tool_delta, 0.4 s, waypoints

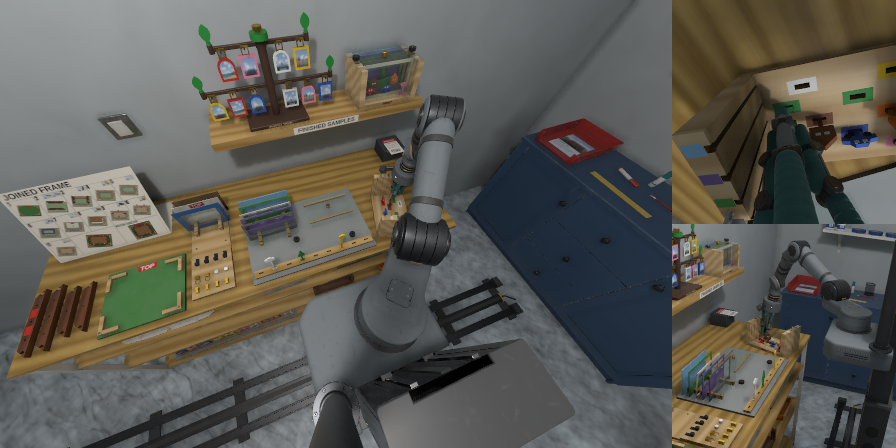R 272 796 674, -1 99 16, 53 14 -83, 19. Camera 863, 0 84 54, 100 0 0

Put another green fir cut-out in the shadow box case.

R494502424501500497500
